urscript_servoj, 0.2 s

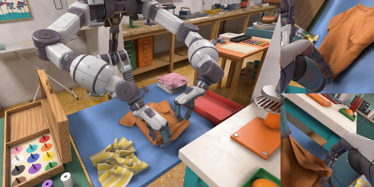R joints 95 47 -95 80 51 -30 45, 891 -279 29, 13 7 -99, 97 18 14, 34, tips 21 31 153, 30 85 154, 6 85 154. L joints 92 10 -78 47 109 -62 -93, 869 -105 40, 24 -13 -96, 37 93 -4, 0, tips 22 -53 151, 31 -67 153, 6 -66 153. Torso joints 486. Base. Camera 1302 -621 585, -73 46 -51, 55 83 -5
servoj([1.6525, 0.8281, -1.6586, 1.3883, 0.8966, -0.5316, 0.7886]) # right
rq_move(183) # right
set_thumb([0.021, 0.031, 0.153]) # right
set_index([0.030, 0.085, 0.154]) # right
set_middle([0.006, 0.085, 0.154]) # right
servoj([1.5984, 0.1658, -1.3697, 0.8121, 1.8966, -1.0758, -1.6226]) # left
rq_move(255) # left
set_thumb([0.022, -0.053, 0.151]) # left
set_index([0.031, -0.067, 0.153]) # left
set_middle([0.006, -0.066, 0.153]) # left
set_torso([0.486])
set_base([0.000, 0.000, 0.0000])

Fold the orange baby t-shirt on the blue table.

servoj([1.6608, 0.8108, -1.6619, 1.3492, 0.9334, -0.5211, 0.7510]) # right
rq_move(182) # right
set_thumb([0.025, -0.080, 0.138]) # left
set_index([0.029, -0.049, 0.144]) # left
set_middle([0.006, -0.057, 0.148]) # left
